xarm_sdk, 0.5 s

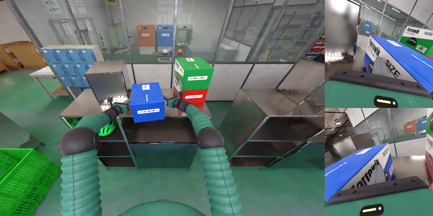R 830 -10 1440, 76 62 -19, 61 -79 -10, 0. L 785 249 1440, 93 -32 -19, -30 -95 10, 0. Base. Head 0 41. Camera 111 -2 1947, 75 0 -66, 0 -100 0
right.set_servo_cartesian([830.4, -10.0, 1440.0, -151.9, -77.8, 10.3])
right.set_gripper_position(0)
left.set_servo_cartesian([784.6, 249.2, 1440.1, 152.9, -77.7, 8.9])
left.set_gripper_position(0)
base.move(0.0, 0.0, 0.0)
head.move(0.1, 41.2)

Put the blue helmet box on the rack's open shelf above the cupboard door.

right.set_servo_cartesian([829.1, 2.5, 1438.9, -148.9, -77.9, 8.7])
right.set_gripper_position(3)
left.set_servo_cartesian([788.1, 237.8, 1438.6, 149.8, -78.0, 10.1])
base.move(-0.1, 0.1, 0.0)
